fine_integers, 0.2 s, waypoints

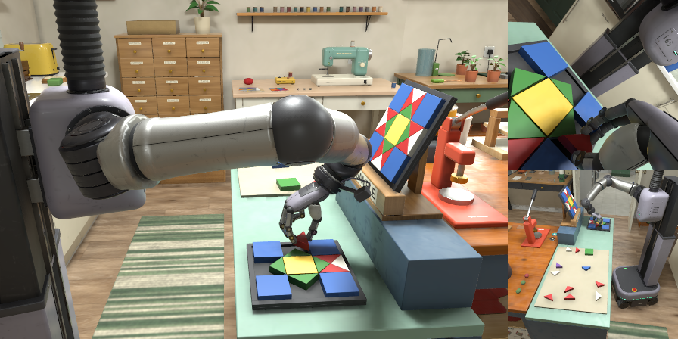R 415 -104 846, 0 0 -100, -97 26 0, 17, tips 12 23 104, 20 53 105, 5 52 105, -8 37 47. Base. Camera 96 -760 1269, 30 89 -36, 95 -32 0
41536,-10360,84593,19093,-24918,-2,1738,1234,2258,10427,1994,5295,10522,483,5215,10528,-848,3662,4686,0,0,0

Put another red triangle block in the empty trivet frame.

41565,-10670,84220,19202,-24835,-23,272,1300,3461,10128,1933,4642,10324,481,4646,10313,-847,3670,4689,1,21,0
